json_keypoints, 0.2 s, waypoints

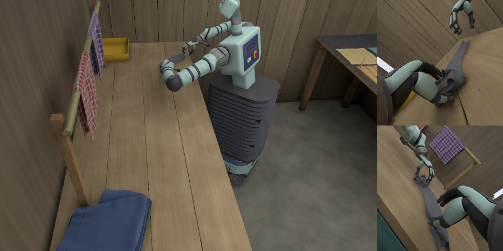R 473 -33 863, 23 36 -91, 50 76 42, 40, tips 13 13 104, 18 66 105, 4 66 105. L 501 186 826, 33 -34 -88, -62 62 -48, 48, tips 12 -9 104, 18 -70 105, 4 -70 105. Base. Camera -612 1652 1893, 40 -64 -66, -83 -55 4
{"right": {"points": [445.8, -76.1, 971.9, 458.0, -56.2, 850.5, 487.9, -10.5, 875.9], "thumb": [13.1, 13.0, 104.2], "index": [17.5, 65.8, 105.2], "middle": [3.5, 65.8, 105.5]}, "left": {"points": [461.2, 227.4, 931.9, 479.7, 207.3, 810.2, 521.9, 165.2, 842.5], "thumb": [12.4, -9.4, 104.3], "index": [17.6, -69.6, 105.0], "middle": [3.6, -70.0, 105.3]}, "base": [0.0, 0.0, 0.000]}

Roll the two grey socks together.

{"right": {"points": [446.2, -76.2, 971.7, 458.2, -56.4, 850.1, 488.4, -10.4, 875.7], "thumb": [13.1, 12.0, 104.6], "index": [17.6, 66.1, 105.1], "middle": [3.5, 65.7, 105.5]}, "left": {"points": [461.8, 227.2, 930.7, 480.8, 206.6, 809.5, 521.9, 165.6, 840.8], "thumb": [13.1, -11.4, 104.3], "index": [17.6, -67.1, 105.0], "middle": [3.6, -67.5, 105.3]}, "base": [0.1, -0.2, 0.000]}
